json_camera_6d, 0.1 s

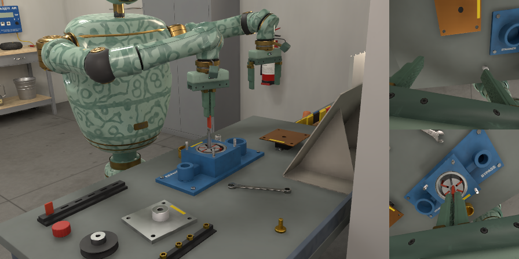R 41 -49 1120, 3 95 31, -93 14 -34, 4. L 249 -164 1375, 4 95 31, -87 19 -45, 103. Base. Camera 491, -4 -95 -31
{"right": {"position": [0.041, -0.049, 1.120], "rotation": [0.367, 0.278, -0.888, -0.929, 0.145, -0.339], "gripper": 0.004}, "left": {"position": [0.249, -0.164, 1.375], "rotation": [0.486, 0.253, -0.837, -0.873, 0.188, -0.450], "gripper": 0.103}, "base": [0.000, 0.000, 0.000]}

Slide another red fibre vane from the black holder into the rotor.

{"right": {"position": [0.049, -0.052, 1.123], "rotation": [0.328, 0.281, -0.902, -0.944, 0.145, -0.298], "gripper": 0.000}, "left": {"position": [0.249, -0.164, 1.375], "rotation": [0.486, 0.252, -0.837, -0.873, 0.187, -0.450], "gripper": 0.103}, "base": [0.000, 0.000, -0.001]}
